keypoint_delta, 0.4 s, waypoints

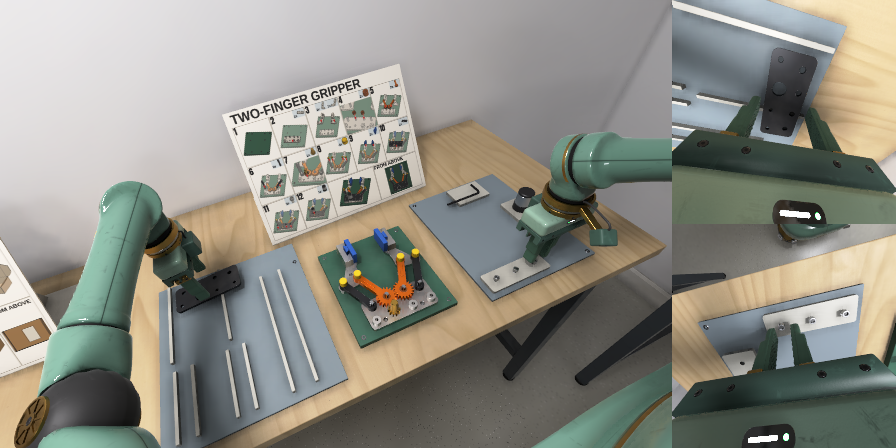R 332 515 384, 0 100 -1, -92 0 -38, 20. L -326 513 365, 10 99 4, -39 0 92, 64. Base. Camera 556, -7 72 69, 99 10 0

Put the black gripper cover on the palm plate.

R502505501510499503492499495 L500500500 B500500500
